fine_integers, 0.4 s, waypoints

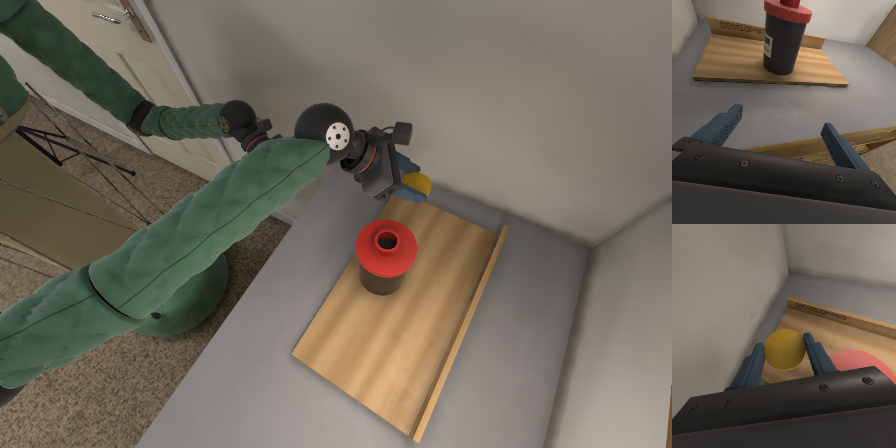R 1031 103 235, 71 23 -67, 31 -95 0, 53. L 753 129 96, 75 -50 -43, -56 -83 0, 110. Camera 1010 -261 719, -18 45 -88, 96 26 -6
103113,10307,23466,-27256,-4293,-12132,5318,75269,12890,9632,23189,-7127,14578,11000

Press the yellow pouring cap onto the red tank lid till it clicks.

100614,1561,22816,-27288,-4200,-12154,4327,75236,12977,9661,23190,-7115,14581,11000
